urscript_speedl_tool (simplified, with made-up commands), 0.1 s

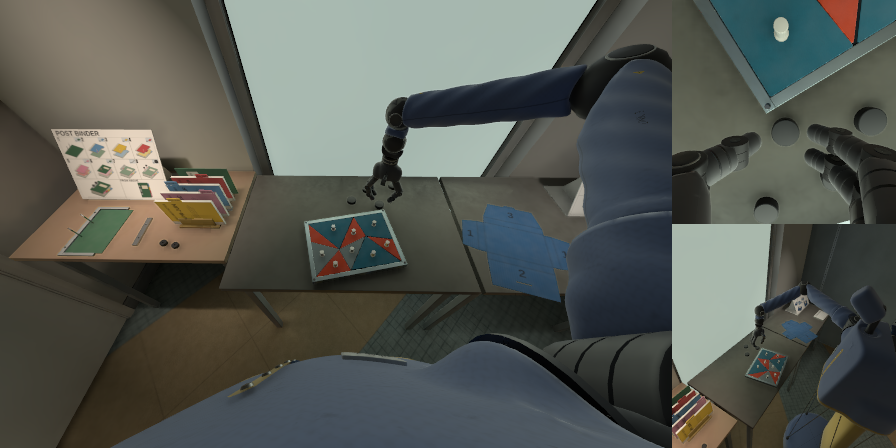R 195 700 677, -1 100 -1, -92 0 40, 50, tips 0 -37 176, 15 35 178, -15 35 178. Base. Camera 765, 0 80 60, 100 0 0

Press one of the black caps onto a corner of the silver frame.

speedl(in_tool([-0.001, 0.000, 0.027, 0.00, 0.00, 0.00]), a=5)
rq_move(171)
set_thumb([0.000, 0.000, 0.000])
set_index([0.000, 0.000, 0.000])
set_middle([0.000, 0.000, 0.000])
set_base([0.000, 0.000, 0.00])
